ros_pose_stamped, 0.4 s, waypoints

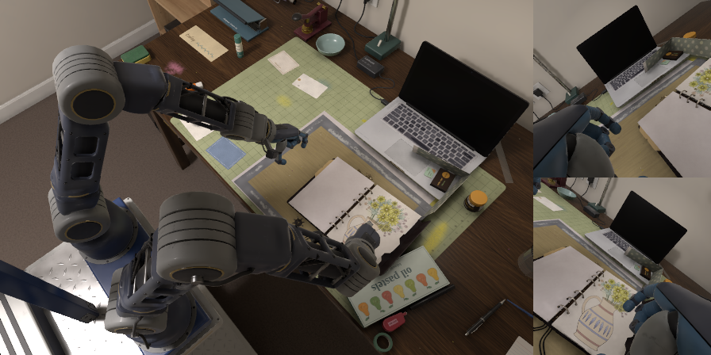R 639 -309 894, -2 29 -96, 100 4 -1, 39, tips 13 4 96, 13 74 97, 5 37 63, -9 34 55. L 697 -46 908, 1 -29 -96, -100 -3 0, 38, tips 13 -4 96, 13 -74 97, 5 -37 63, -9 -34 55. Camera 329 -469 1764, 27 42 -86, 76 -64 -7
right_pose: {position: {x: 0.6386, y: -0.3088, z: 0.8941}, orientation: {x: -0.686, y: -0.712, z: -0.098, w: 0.110}}
right_gripper: {position: 0.0386}
right_thumb: {thumb_x: 0.0130, thumb_y: 0.0043, thumb_z: 0.0960}
right_index: {index_x: 0.0129, index_y: 0.0743, index_z: 0.0969}
right_middle: {middle_x: 0.0047, middle_y: 0.0367, middle_z: 0.0628}
right_ring: {ring_x: -0.0087, ring_y: 0.0336, ring_z: 0.0552}
left_pose: {position: {x: 0.6970, y: -0.0458, z: 0.9075}, orientation: {x: 0.710, y: -0.688, z: 0.107, w: 0.102}}
left_gripper: {position: 0.0384}
left_thumb: {thumb_x: 0.0130, thumb_y: -0.0045, thumb_z: 0.0960}
left_index: {index_x: 0.0129, index_y: -0.0743, index_z: 0.0969}
left_middle: {middle_x: 0.0048, middle_y: -0.0366, middle_z: 0.0628}
left_ring: {ring_x: -0.0087, ring_y: -0.0338, ring_z: 0.0550}

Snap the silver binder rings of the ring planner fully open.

right_pose: {position: {x: 0.7041, y: -0.2612, z: 0.8354}, orientation: {x: -0.666, y: -0.706, z: -0.164, w: 0.174}}
right_gripper: {position: 0.0387}
right_thumb: {thumb_x: 0.0130, thumb_y: 0.0041, thumb_z: 0.0960}
right_index: {index_x: 0.0130, index_y: 0.0744, index_z: 0.0970}
right_middle: {middle_x: 0.0047, middle_y: 0.0367, middle_z: 0.0626}
right_ring: {ring_x: -0.0087, ring_y: 0.0336, ring_z: 0.0560}
left_pose: {position: {x: 0.7894, y: -0.1461, z: 0.8454}, orientation: {x: 0.705, y: -0.668, z: 0.175, w: 0.165}}
left_gripper: {position: 0.0385}
left_thumb: {thumb_x: 0.0130, thumb_y: -0.0043, thumb_z: 0.0960}
left_index: {index_x: 0.0130, index_y: -0.0745, index_z: 0.0969}
left_middle: {middle_x: 0.0048, middle_y: -0.0366, middle_z: 0.0626}
left_ring: {ring_x: -0.0087, ring_y: -0.0338, ring_z: 0.0549}
